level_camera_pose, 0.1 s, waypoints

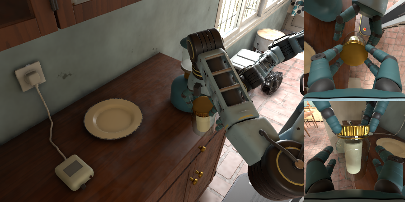R 181 535 565, -78 25 -58, -60 -4 80, 97, tips 19 -57 131, 19 56 131, -19 56 131, -19 -56 131. L 160 472 542, 17 97 17, 83 -5 -55, 48, tips 20 31 130, 19 -33 131, -19 -34 131, -19 32 131. Camera 661, 0 65 76, 100 -1 0
R545634391422525442440496580097t500500500i500500500m500500500r500500500 L540618385517597517583495445048t500500500i500500500m500500500r500500500

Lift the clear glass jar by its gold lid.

R544635389421524444441495581097 L540618386518597517583494445034t499459480i500559458m500559460r500442459
